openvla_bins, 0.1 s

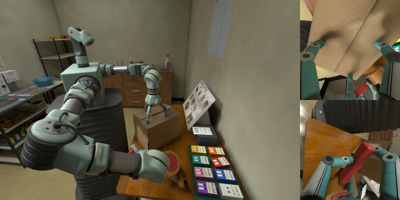R -51 273 625, -28 31 91, 42 -81 41, 64, tips 0 1 135, 42 32 146, -56 36 146. L 21 95 845, 3 90 44, 100 -5 4, 135, tips 0 75 147, 66 -38 146, -65 -37 147. Base. Camera 662, -3 -90 -44

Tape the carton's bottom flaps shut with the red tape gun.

132 120 124 142 129 140 108 128 128 128 126 127 127 129 125 128 128 128 128 128 128 128 216 128 128 128 128 128 128 128 128 128 128 128 128
